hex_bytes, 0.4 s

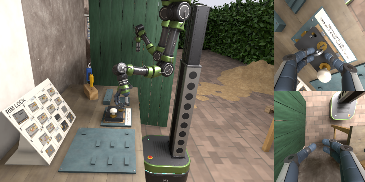R 26 313 1975, 1 100 0, 7 0 -100, 16, tips 0 -17 146, 12 16 147, -12 16 146. L -79 531 1079, -18 98 13, 73 22 -65, 26, tips 0 22 146, 12 -21 147, -12 -21 147. Base. Camera 616, 2 37 93, 100 -6 0

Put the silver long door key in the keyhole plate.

800800800800800800E078008008008008008008008008007F580C7F7800800800CB7800800800800800800800800800800800800
